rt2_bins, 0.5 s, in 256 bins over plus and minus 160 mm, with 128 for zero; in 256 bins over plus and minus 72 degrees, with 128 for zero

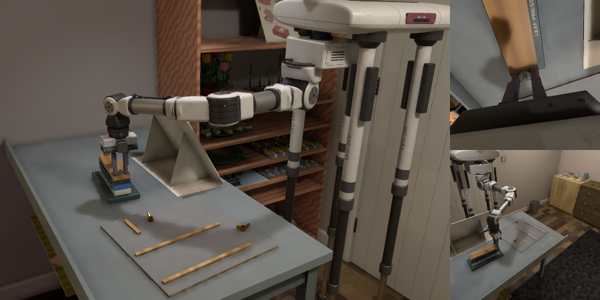R 815 -175 106, 0 0 -100, -100 1 0, 23. Base. Camera 1135 1133 677, -45 -82 -35, -88 47 3

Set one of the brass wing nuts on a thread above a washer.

0 128 128 135 128 128 128 167 128 128 128
